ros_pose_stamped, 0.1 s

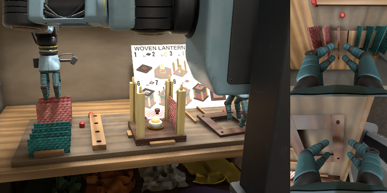R 350 -113 69, 2 0 -100, -98 -19 -2, 46, tips 19 -31 131, 19 31 131, -19 31 131, -19 -31 131. L 482 503 142, 0 0 -100, -100 -6 0, 18, tips 18 17 131, 19 -17 131, -19 -17 131, -19 17 131. Base. Camera -502 333 414, 95 -14 -28, -15 -99 0
right_pose: {position: {x: 0.3498, y: -0.1130, z: 0.0689}, orientation: {x: -0.770, y: 0.638, z: -0.008, w: 0.008}}
right_gripper: {position: 0.0455}
right_thumb: {thumb_x: 0.0186, thumb_y: -0.0306, thumb_z: 0.1309}
right_index: {index_x: 0.0186, index_y: 0.0311, index_z: 0.1310}
right_middle: {middle_x: -0.0186, middle_y: 0.0311, middle_z: 0.1310}
right_ring: {ring_x: -0.0186, ring_y: -0.0311, ring_z: 0.1310}
left_pose: {position: {x: 0.4819, y: 0.5028, z: 0.1419}, orientation: {x: 0.728, y: -0.686, z: -0.002, w: 0.000}}
left_gripper: {position: 0.0179}
left_thumb: {thumb_x: 0.0185, thumb_y: 0.0171, thumb_z: 0.1309}
left_index: {index_x: 0.0186, index_y: -0.0170, index_z: 0.1313}
left_middle: {middle_x: -0.0186, middle_y: -0.0167, middle_z: 0.1313}
left_ring: {ring_x: -0.0186, ring_y: 0.0173, ring_z: 0.1313}
base: {forward: 0.0000, left: 0.0000, turn_left: 0.000}

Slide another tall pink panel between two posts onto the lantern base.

right_pose: {position: {x: 0.3498, y: -0.1131, z: 0.0689}, orientation: {x: -0.770, y: 0.638, z: -0.008, w: 0.008}}
right_thumb: {thumb_x: 0.0186, thumb_y: -0.0312, thumb_z: 0.1309}
right_index: {index_x: 0.0186, index_y: 0.0314, index_z: 0.1311}
right_middle: {middle_x: -0.0186, middle_y: 0.0315, middle_z: 0.1311}
right_ring: {ring_x: -0.0186, ring_y: -0.0315, ring_z: 0.1311}
left_pose: {position: {x: 0.4819, y: 0.5022, z: 0.1328}, orientation: {x: 0.728, y: -0.686, z: -0.002, w: 0.000}}
left_gripper: {position: 0.0175}
left_thumb: {thumb_x: 0.0185, thumb_y: 0.0166, thumb_z: 0.1309}
left_index: {index_x: 0.0186, index_y: -0.0166, index_z: 0.1313}
left_middle: {middle_x: -0.0186, middle_y: -0.0168, middle_z: 0.1312}
left_ring: {ring_x: -0.0186, ring_y: 0.0174, ring_z: 0.1312}
